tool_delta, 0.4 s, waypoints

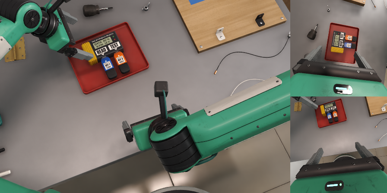R 18 761 216, -18 86 48, 94 0 35, 110. L -170 817 453, 46 87 20, 41 -1 -91, 110. Camera 1740, 1 94 33, 100 -1 0

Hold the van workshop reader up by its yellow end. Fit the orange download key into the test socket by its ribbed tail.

done
